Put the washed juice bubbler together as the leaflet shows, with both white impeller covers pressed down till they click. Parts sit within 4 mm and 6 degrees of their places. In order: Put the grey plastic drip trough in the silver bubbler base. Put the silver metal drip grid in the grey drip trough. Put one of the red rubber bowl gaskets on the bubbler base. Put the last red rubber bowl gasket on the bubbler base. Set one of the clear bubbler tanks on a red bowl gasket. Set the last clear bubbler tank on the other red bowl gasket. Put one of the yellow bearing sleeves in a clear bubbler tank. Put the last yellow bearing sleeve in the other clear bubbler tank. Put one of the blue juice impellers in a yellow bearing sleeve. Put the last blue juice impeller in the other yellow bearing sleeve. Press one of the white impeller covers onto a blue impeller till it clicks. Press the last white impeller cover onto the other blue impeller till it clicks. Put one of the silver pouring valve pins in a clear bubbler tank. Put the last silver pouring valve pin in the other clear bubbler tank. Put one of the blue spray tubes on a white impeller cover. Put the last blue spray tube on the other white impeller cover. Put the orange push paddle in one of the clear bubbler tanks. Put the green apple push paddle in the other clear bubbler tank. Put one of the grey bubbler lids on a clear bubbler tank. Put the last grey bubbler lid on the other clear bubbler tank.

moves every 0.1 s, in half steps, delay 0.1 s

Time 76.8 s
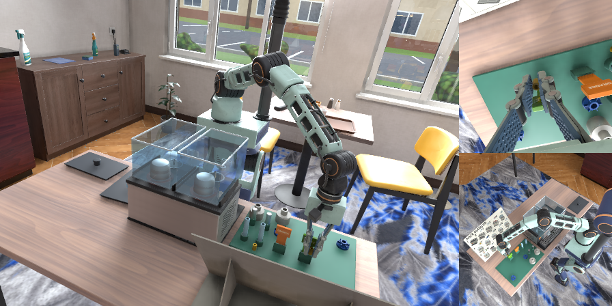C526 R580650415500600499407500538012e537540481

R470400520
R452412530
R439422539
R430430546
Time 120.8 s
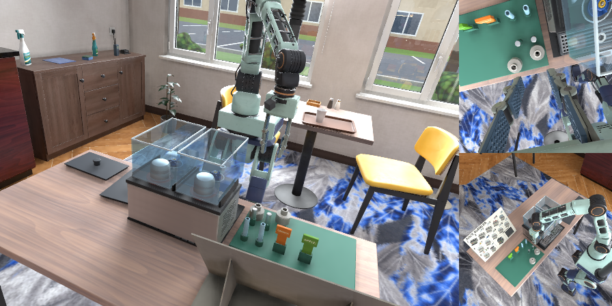C526 R553611472499600501407499536043e530499543

R546594494498502499500
R548596495
R548594495498500499497
R546590494
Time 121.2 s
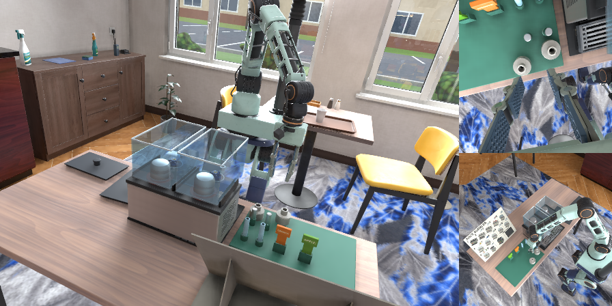C526 R563632471499600501407499537043e534508530

R542582495
R528566497
R513548498498502499500
R503524499
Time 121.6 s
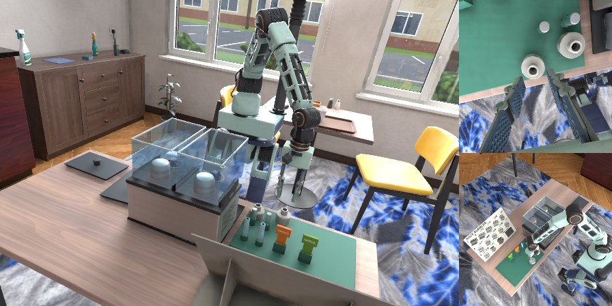C526 R571648470499600500407499537040e540516521

R500506500
hold
R500500500
R500502500
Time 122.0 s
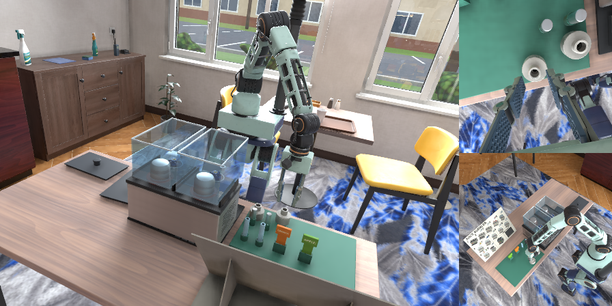C526 R571650470500600500407500537040e540516521

R503518499
R503536499
R501544498501500498500
R500542500
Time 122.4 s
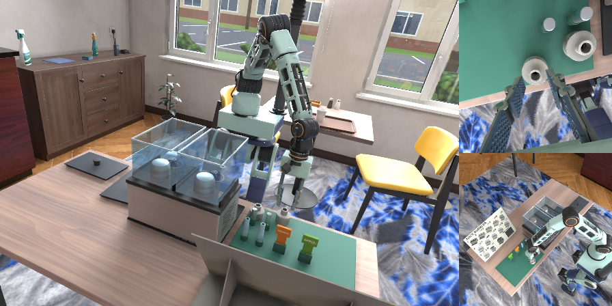C526 R571657470500600500407500537040e541520518

R499534502500500500500
R502526501
hold
R500504500
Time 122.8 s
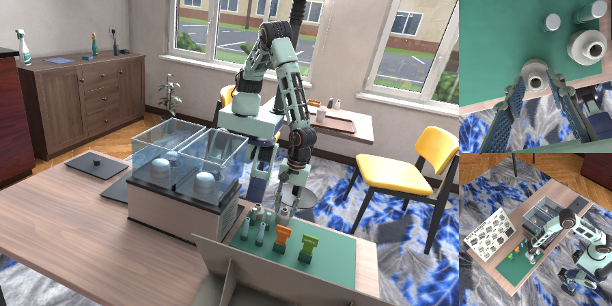C526 R572663470500600500407500537040e542523515

hold
R500500500500500500460
hold
hold
hold
